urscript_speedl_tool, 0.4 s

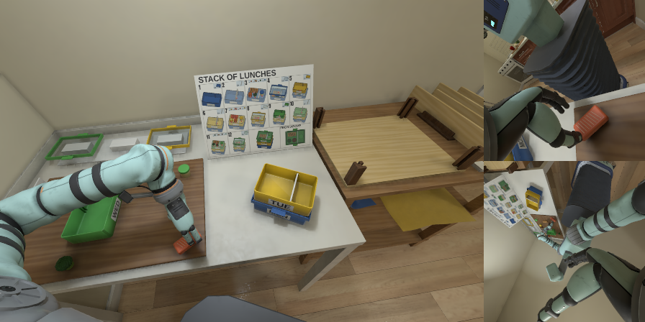R 458 -60 -126, -69 -41 59, -58 80 -12, 81, tips 13 -10 103, 18 89 104, 3 90 105. L -155 488 202, -5 100 7, -66 -9 74, 45, tips 13 -11 104, 20 -68 106, 5 -68 105. Base. Head 16 42. Camera 570, -3 75 66, 100 3 0

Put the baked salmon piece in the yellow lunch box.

speedl(in_tool([0.001, 0.000, 0.000, 0.00, 0.00, 0.00]), a=5) # right
rq_move(0) # right
set_thumb([0.000, 0.000, 0.000]) # right
set_index([0.000, 0.000, 0.000]) # right
set_middle([0.000, 0.000, 0.000]) # right
speedl(in_tool([0.021, 0.007, 0.031, -0.02, 0.01, 0.05]), a=5) # left
rq_move(113) # left
set_thumb([0.000, 0.000, 0.000]) # left
set_index([0.000, 0.000, 0.000]) # left
set_middle([0.000, 0.000, 0.000]) # left
set_base([0.000, 0.000, 0.000])
set_head([0.00, 0.00])
